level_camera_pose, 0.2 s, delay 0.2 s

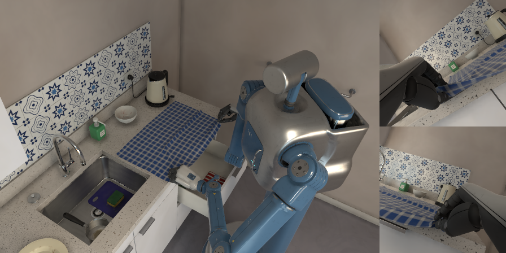R 275 1471 1651, -77 64 -3, -61 -71 35, 0, tips 23 55 178, 35 70 178, 8 67 177, -15 61 80, -31 59 72. L -27 1474 1151, -61 71 36, 61 71 -37, 0, tips 19 -60 176, 34 -68 177, 9 -72 179, -14 -61 79, -31 -60 72. Camera 2432, 3 68 73, 100 -5 0
R569868663423564497439429535000t500500500i500500500m500500500r500500500l500500500 L493868538439571536561571463000t500500500i500500500m500500500r500500500l500500500

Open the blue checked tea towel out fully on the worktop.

R570868662423564497439429535000t507557469i491474487m498477485l501500500 L494868537439571536561571463000t509449471i491523488m497528482l501500501
